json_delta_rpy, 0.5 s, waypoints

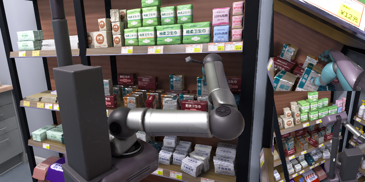R 616 2 1104, 44 45 -78, 77 26 58, 79, tips 15 0 125, 21 94 126, 4 93 126, -13 94 122, -28 94 107. Base. Camera -391 -607 1330, 64 73 -25, 74 -67 -7

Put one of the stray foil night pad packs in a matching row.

{"arm": {"position": {"x": 10.4, "y": 4.1, "z": -15.0}, "rotation": {"roll": -1.6, "pitch": 3.1, "yaw": 1.8}, "grip": 0.77, "thumb": {"thumb_x": 0.0, "thumb_y": 3.0, "thumb_z": 0.5}, "index": {"index_x": -0.6, "index_y": -1.6, "index_z": 0.0}, "middle": {"middle_x": 0.0, "middle_y": -1.5, "middle_z": 0.0}, "ring": {"ring_x": 0.0, "ring_y": -4.3, "ring_z": 0.0}, "little": {"little_x": -0.2, "little_y": -2.5, "little_z": 0.5}}, "base": {"forward": 0.2, "left": -0.5, "turn_left": 0.1}}
